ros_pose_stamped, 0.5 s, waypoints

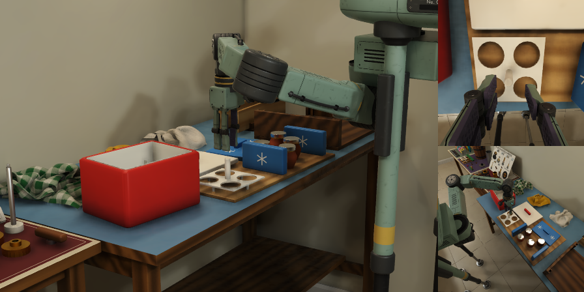R 585 130 128, 0 0 -100, 13 -99 0, 38. Base. Camera -694 1450 596, 68 -69 -25, -71 -70 -2
pose: {position: {x: 0.5851, y: 0.1304, z: 0.1283}, orientation: {x: 0.998, y: 0.063, z: 0.001, w: 0.001}}
gripper: {position: 0.0382}
base: {forward: 0.0000, left: 0.0000, turn_left: 0.000}

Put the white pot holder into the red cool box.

pose: {position: {x: 0.5831, y: 0.1344, z: 0.0693}, orientation: {x: 0.998, y: 0.063, z: 0.001, w: 0.001}}
base: {forward: -0.0002, left: -0.0001, turn_left: 0.000}
